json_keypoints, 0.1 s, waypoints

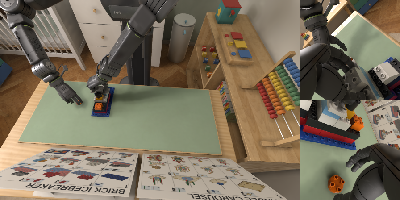R 439 -273 49, 0 0 -100, 60 80 0, 50, tips 12 8 104, 20 70 105, 5 70 105, -8 34 56, -18 33 50. L 402 -137 114, 0 -1 -100, -1 100 -1, 44, tips 12 -11 104, 20 -69 105, 6 -66 104, -9 -35 48, -18 -34 44. Base. Camera 803 132 700, -51 0 -86, -5 100 3
{"right": {"points": [439.1, -272.8, 169.5, 418.3, -301.2, 49.5, 460.4, -245.0, 49.5], "thumb": [12.4, 7.6, 104.3], "index": [19.9, 70.5, 105.3], "middle": [5.1, 70.4, 105.2], "ring": [-8.0, 33.8, 55.7], "little": [-17.6, 32.5, 50.4]}, "left": {"points": [402.4, -135.9, 234.4, 401.6, -105.5, 114.0, 402.4, -169.3, 114.8], "thumb": [12.3, -10.9, 104.0], "index": [20.3, -68.8, 105.0], "middle": [5.6, -66.0, 104.0], "ring": [-8.8, -34.8, 48.4], "little": [-18.2, -33.6, 44.2]}, "base": [0.0, 0.0, 0.000]}

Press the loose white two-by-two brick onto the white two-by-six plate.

{"right": {"points": [439.2, -272.2, 170.0, 418.0, -300.9, 50.0, 460.7, -243.9, 50.0], "thumb": [12.6, 8.3, 104.3], "index": [19.9, 70.7, 105.4], "middle": [5.1, 70.2, 105.2], "ring": [-8.0, 33.8, 55.8], "little": [-17.5, 32.5, 50.4]}, "left": {"points": [402.8, -136.1, 232.9, 401.6, -102.8, 112.5, 402.5, -172.0, 113.3], "thumb": [12.3, -8.9, 104.0], "index": [20.3, -69.8, 105.0], "middle": [5.6, -68.0, 105.0], "ring": [-8.8, -33.8, 54.4], "little": [-18.2, -32.6, 49.2]}, "base": [-0.6, -0.4, 0.000]}
